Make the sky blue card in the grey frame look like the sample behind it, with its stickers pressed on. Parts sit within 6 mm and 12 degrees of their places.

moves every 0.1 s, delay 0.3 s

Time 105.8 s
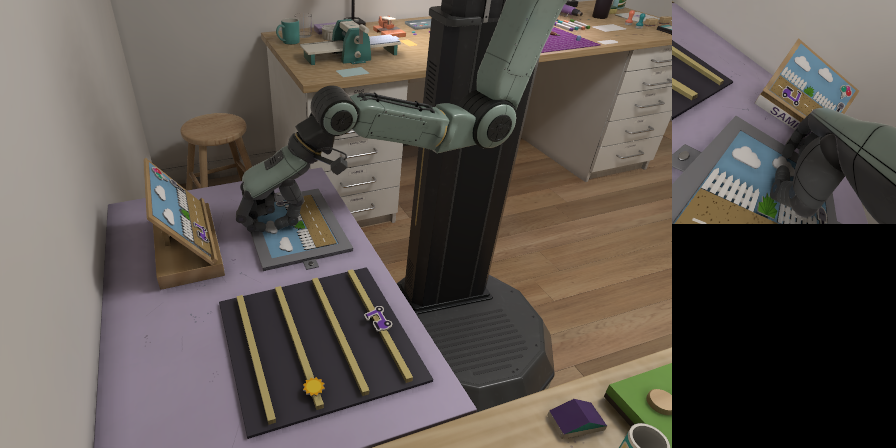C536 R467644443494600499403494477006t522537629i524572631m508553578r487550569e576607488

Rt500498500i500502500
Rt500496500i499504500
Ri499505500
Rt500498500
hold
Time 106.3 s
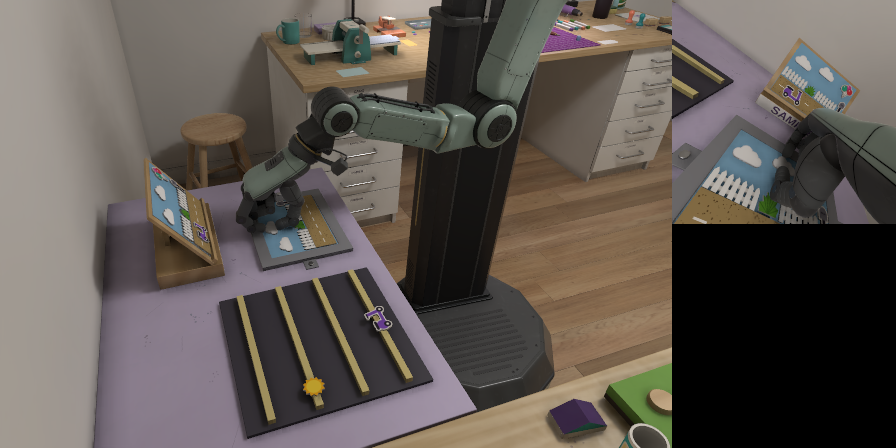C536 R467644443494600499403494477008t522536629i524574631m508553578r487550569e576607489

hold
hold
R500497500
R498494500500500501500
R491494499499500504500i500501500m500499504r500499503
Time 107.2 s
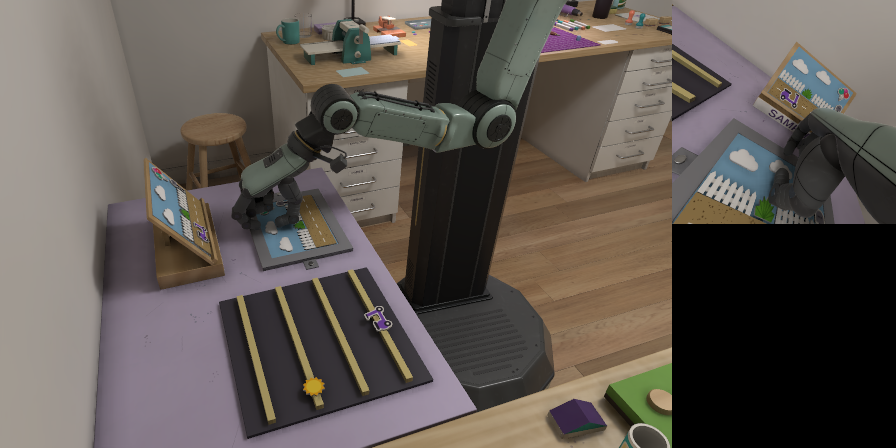C536 R465642443492600498403491477014t522533629i523579631m508553578r487550570e576607488

R500501500
R500501500r500500501
R500501500r500500501
hold
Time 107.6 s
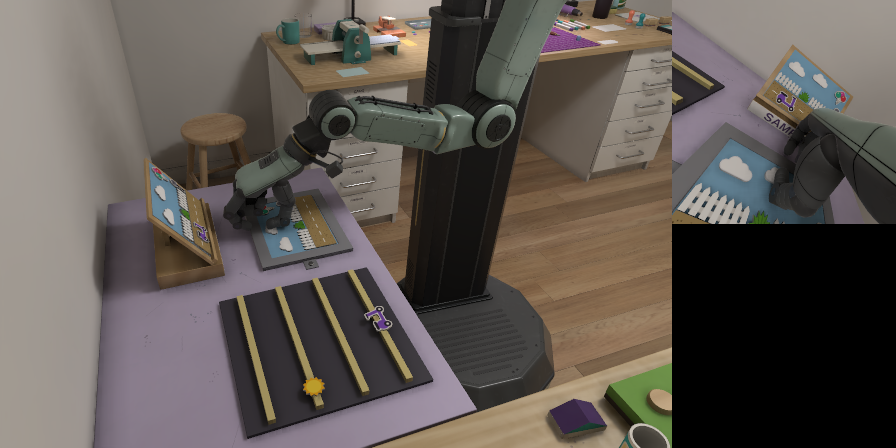C536 R462643443487599497404486477013t522534629i523579631m508552588r487548578e576607489

R500502500
hold
R500503500
R500504500
R500505500t501499501
R500509500
R500510500t501498502
R500503500
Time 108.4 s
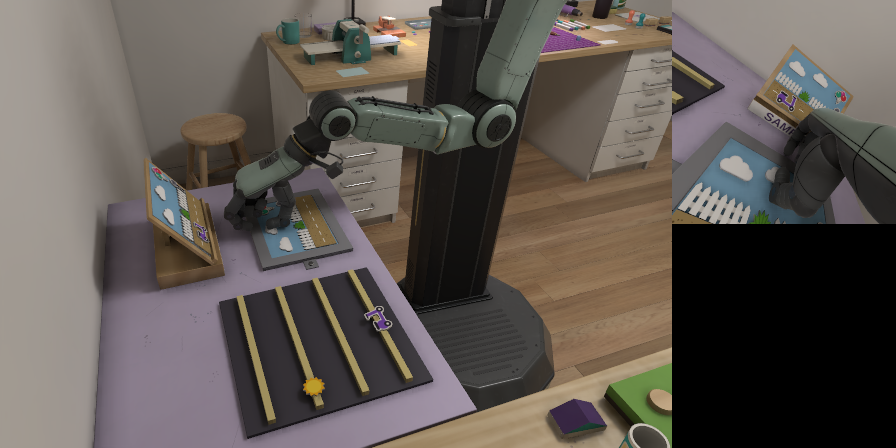C536 R462643443486599497404486477012t522534628i523579631m508552589r487548580e576607489

R500496500t501497504
R498496500
R498499500t500497503
Rt499500500m500500501
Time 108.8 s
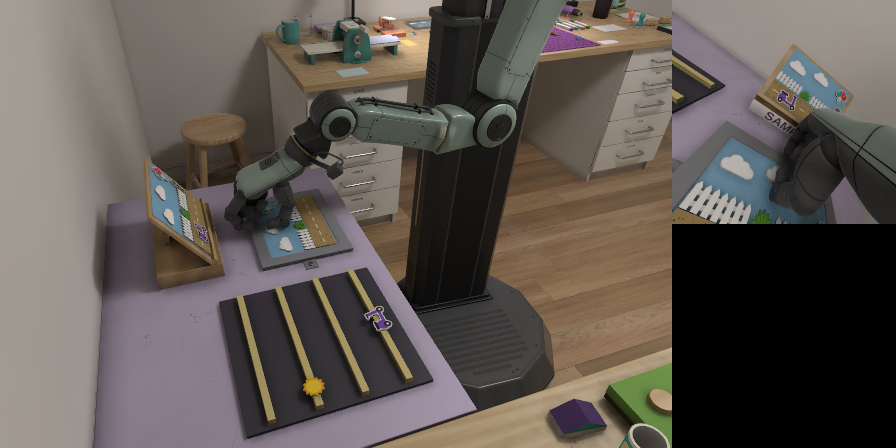C536 R462643443487599497404486477011t522536627i523579631m508552589r487548580e576606489

R500501501
hold
R499502500
hold
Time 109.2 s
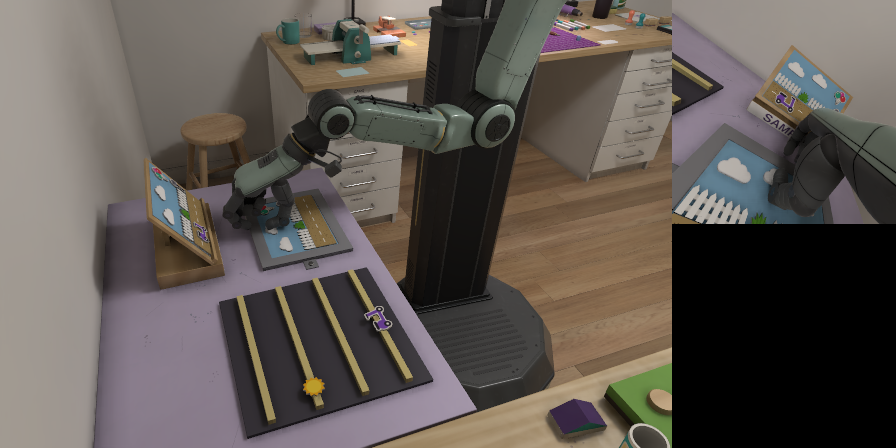C536 R461642443487599497404486477013t523533630i523579631m508552589r487548580e575606488

R500502500t499500500
R500503500
hold
R500505500
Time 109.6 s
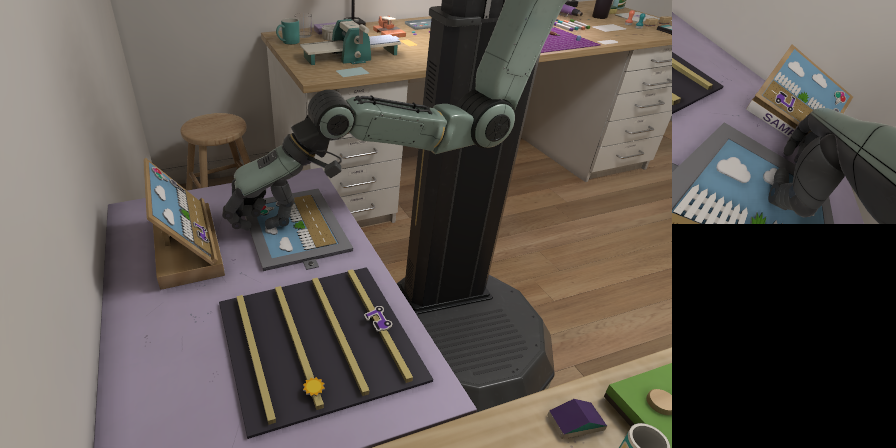C536 R461643443487599497404486477013t522534629i523579631m508552590r487548580e575606488

R500507500
R500509500
R499512500t500500501
R499512500
Rt501498503
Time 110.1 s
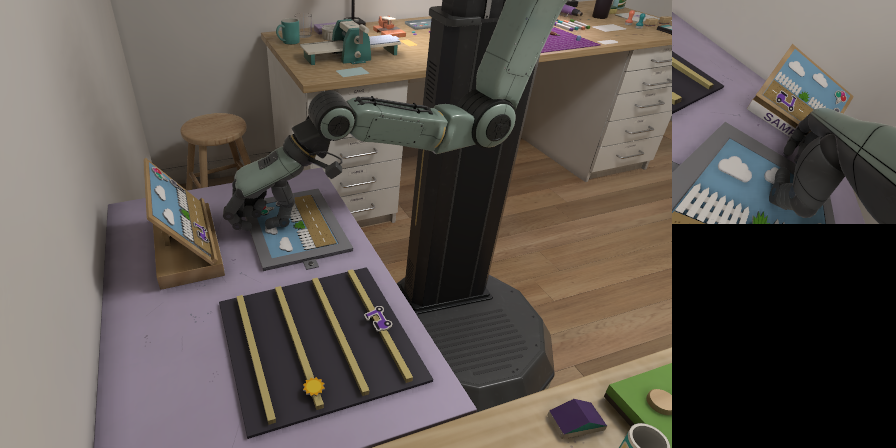C536 R462643443486599497404486477012t522534628i523579631m508552590r487548580e575606488

Rt501497504
Rt501496505
hold
Rt502495506
